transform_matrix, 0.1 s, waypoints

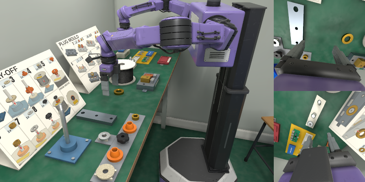R 504 -291 137, -1 0 -100, 91 42 -1, 52. L 514 243 105, 0 0 -100, -24 -97 0, 94. Base. Camera 340 1093 553, 6 -88 -48, -100 -6 -1
right matrix: -0.421 0.907 -0.009 0.504 0.907 0.421 0.003 -0.291 0.007 -0.007 -1.000 0.137; gripper: 0.052
left matrix: 0.971 -0.241 -0.003 0.514 -0.241 -0.971 0.000 0.243 -0.003 0.001 -1.000 0.105; gripper: 0.094
base: 0.000 0.000 0.000

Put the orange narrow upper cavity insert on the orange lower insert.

right matrix: -0.245 0.969 -0.003 0.550 0.969 0.245 0.001 -0.346 0.002 -0.003 -1.000 0.126
left matrix: 0.971 -0.238 0.002 0.514 -0.238 -0.971 0.003 0.243 0.001 -0.004 -1.000 0.105
base: 0.000 0.000 -0.001
